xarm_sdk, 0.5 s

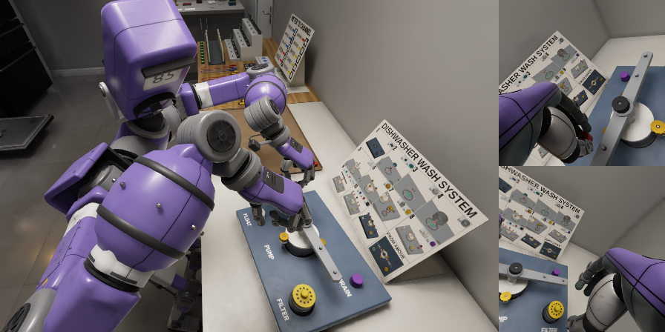R 421 -239 332, 0 0 -100, 100 0 0, 39, tips 15 20 125, 24 74 126, 6 74 126, -10 40 66. L 475 -12 210, 0 0 -100, -98 18 0, 10, tips 16 -34 124, 24 -58 125, 7 -60 125, -10 -42 56. Base. Camera 402 -534 730, -8 74 -66, 99 10 -1
right.set_servo_cartesian([420.7, -239.0, 331.6, -179.9, 0.2, 90.1])
right.set_gripper_position(348)
right.move_thumb(15.2, 19.6, 124.7)
right.move_index(24.1, 74.2, 125.8)
right.move_middle(5.9, 73.5, 125.7)
right.move_ring(-9.9, 40.1, 65.8)
left.set_servo_cartesian([475.0, -12.1, 210.5, 179.9, 0.2, -100.4])
left.set_gripper_position(92)
left.move_thumb(15.5, -33.7, 123.8)
left.move_index(23.6, -58.1, 125.3)
left.move_middle(6.7, -60.2, 125.0)
left.move_ring(-10.1, -42.1, 55.8)
base.move(0.0, 0.0, 0.0)

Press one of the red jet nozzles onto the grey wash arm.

right.set_servo_cartesian([420.9, -238.7, 331.9, -179.9, 0.1, 90.1])
right.set_gripper_position(353)
right.move_index(24.0, 74.5, 125.8)
right.move_ring(-9.9, 40.2, 65.5)
left.set_servo_cartesian([473.4, -21.1, 191.9, 177.4, 3.9, -101.4])
left.set_gripper_position(0)
left.move_thumb(16.3, -42.3, 121.7)
left.move_index(22.5, -53.1, 123.6)
left.move_middle(6.4, -55.5, 123.1)
left.move_ring(-10.0, -41.7, 56.6)
base.move(0.1, 0.0, 0.0)
